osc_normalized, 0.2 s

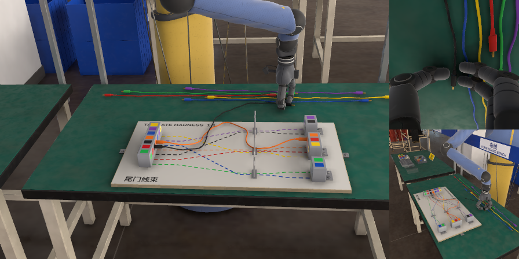R 621 -102 2, 0 0 -100, -48 88 0, 15, tips 0 -20 158, 15 18 160, -15 18 160. Base. Camera 1666 -1317 882, -68 51 -52, 62 78 -6

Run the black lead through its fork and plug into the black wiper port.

[0.000, 0.000, 0.000, 0.000, 0.000, 0.000, 0.89, 0.000, 0.006, 0.000, 0.000, -0.014, -0.002, 0.000, -0.009, 0.000, 0.000, 0.000, 0.000]
